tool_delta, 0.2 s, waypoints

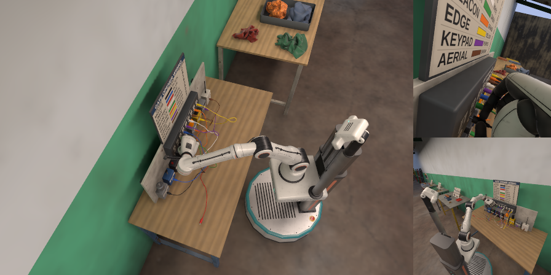R -237 1571 854, -27 88 39, 30 -31 90, 0, tips 25 51 155, 26 79 157, 9 65 89, -14 61 79, -31 60 72. Base. Camera 1819, -5 87 50, 100 5 0

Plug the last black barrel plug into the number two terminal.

R501500500500500500500t501508497i501492496m500499501r500500500l501500500 B500500500
